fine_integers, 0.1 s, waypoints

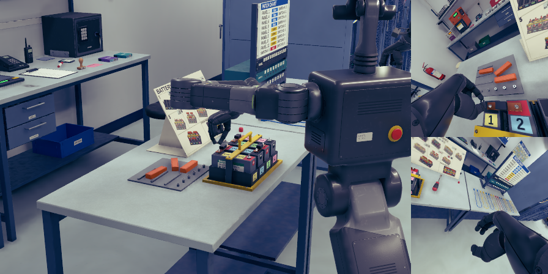R 369 -370 353, 1 0 -100, 99 17 1, 32, tips 15 24 124, 24 71 126, 6 70 125, -10 40 66, -22 39 60. L 408 296 145, 3 7 -100, -30 -95 -7, 0, tips 15 -37 124, 17 -57 125, 7 -45 63, -10 -42 56, -22 -41 51. Base. Camera -1399 940 792, 90 -30 -31, -31 -95 0
36893,-37037,35284,20188,23994,48,3179,1466,2375,12424,2412,7070,12562,597,7038,12546,-963,4014,6567,-2151,3892,5964,40754,29620,14482,-30333,4693,-249,0,1513,-3739,12350,1682,-5688,12480,681,-4483,6302,-1036,-4202,5634,-2177,-4132,5103,0,0,0

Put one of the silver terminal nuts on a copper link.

36896,-36969,35313,20196,23985,46,3189,1477,2380,12480,2411,7086,12565,594,7032,12544,-1044,4023,6568,-2120,3901,5907,40886,28965,13621,-30453,4116,-239,0,1713,-5179,11821,1882,-4235,11917,680,-4483,6290,-963,-4152,5682,-2110,-4045,5167,13,6,-4
